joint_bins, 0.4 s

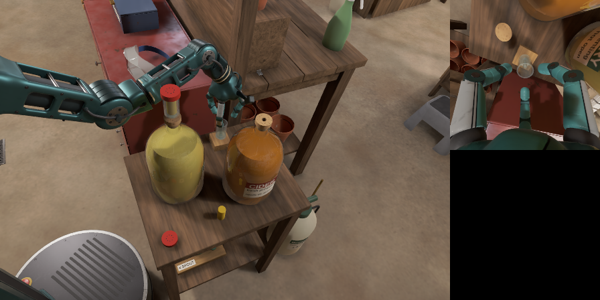R joints 19 42 63 -17 -68 -158, 617 -220 861, -3 -4 -100, -76 65 -1, 53, tips 0 -35 153, 30 17 153, -30 17 152. Torso joints 652. Base. Camera 20 -540 1559, 55 27 -79, 53 -84 8

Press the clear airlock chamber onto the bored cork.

128 126 118 126 139 132 92 128 128 128 128 128 128 128 128 128 128 128 128 128
